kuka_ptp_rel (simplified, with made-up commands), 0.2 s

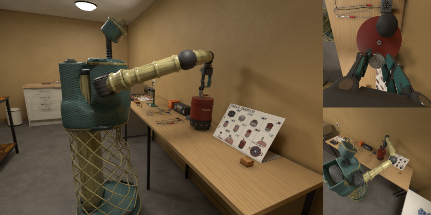R joints 110 13 84 74 -71 -94 -33, 818 101 397, 0 0 -100, 100 7 0, 38. Torso joints 723. Base. Camera 343 -1286 545, 7 97 -24, 100 -7 3

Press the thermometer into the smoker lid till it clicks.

PTP_REL {A1 -0.98, A2 -1.55, A3 -0.50, A4 0.01, A5 -0.47, A6 1.25, A7 1.77}
GRIP(0.0)
